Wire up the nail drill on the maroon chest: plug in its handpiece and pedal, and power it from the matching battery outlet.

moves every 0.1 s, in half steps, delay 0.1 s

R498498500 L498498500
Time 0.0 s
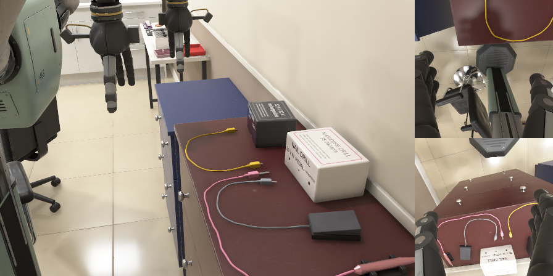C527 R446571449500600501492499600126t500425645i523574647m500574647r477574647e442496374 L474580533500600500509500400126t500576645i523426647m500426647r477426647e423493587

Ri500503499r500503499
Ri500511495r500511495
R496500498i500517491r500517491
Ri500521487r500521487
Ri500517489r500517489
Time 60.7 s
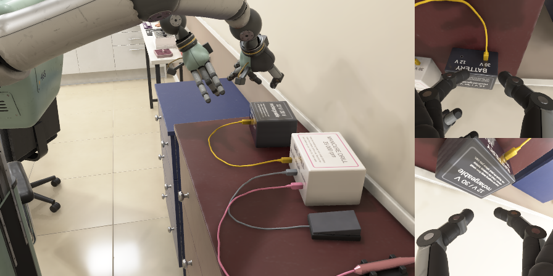C527 R534592521531579553417495555027t500477645i523602629m500522646r477602629e470518420 L499604538550586497496506600039t500529645i523397629m500473646r477398629e430530604

R496496498 L497496494
hold
hold
hold
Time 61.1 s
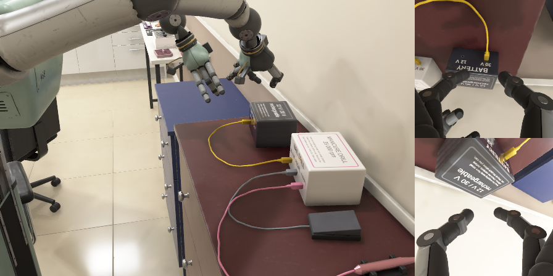C527 R534592521531579553417495555027t500477645i523602629m500522646r477602629e470518420 L499604538550586497496506600039t500529645i523397629m500473646r477398629e430530604

R498498496
hold
hold
hold
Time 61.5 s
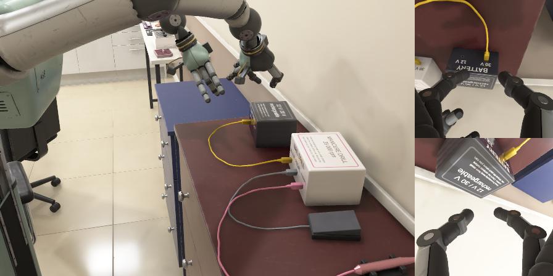C527 R534592521531579553417495555027t500477645i523602629m500522646r477602629e470518420 L499604538550586497496506600039t500529645i523397629m500473646r477398629e430530604

hold
hold
hold
hold
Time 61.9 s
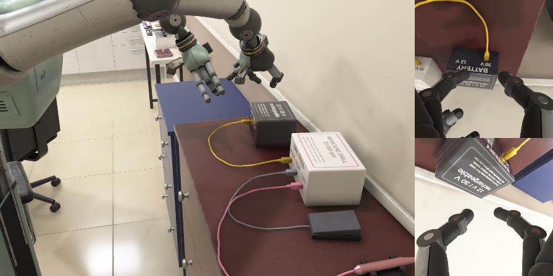C527 R534592521531579553417495555027t500477645i523602629m500522646r477602629e470518420 L499604538550586497496506600039t500529645i523397629m500473646r477398629e430530604

done
